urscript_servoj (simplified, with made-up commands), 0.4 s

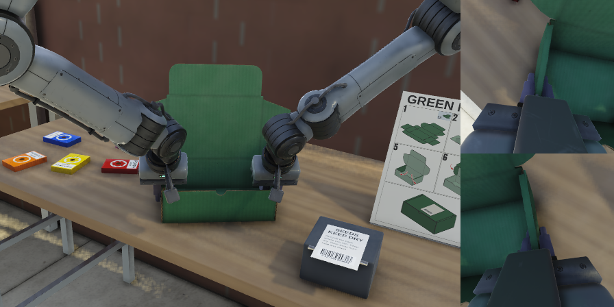R joints 32 20 -107 81 3 -64 109, 328 -63 26, 48 -6 -88, -10 -99 2, 14. L joints 1 34 -62 88 15 -42 52, 352 170 32, 50 -5 -86, -9 -100 0, 14. Torso joints 670. Base. Camera -575 251 525, 90 -22 -39, -22 -98 5
right: servoj([0.5642, 0.3547, -1.8727, 1.4149, 0.0461, -1.1153, 1.8954])
right: rq_move(218)
left: servoj([0.0188, 0.5913, -1.0904, 1.5374, 0.2581, -0.7384, 0.9042])
left: rq_move(217)
set_torso([0.670])
set_base([0.000, 0.000, 0.0000])

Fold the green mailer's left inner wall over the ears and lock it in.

right: servoj([0.5714, 0.3211, -1.9304, 1.3692, 0.1011, -1.1290, 1.8996])
right: rq_move(230)
left: servoj([0.0235, 0.5613, -1.0991, 1.4654, 0.2618, -0.6977, 0.9030])
left: rq_move(223)
set_torso([0.668])
set_base([0.000, 0.000, -0.0003])
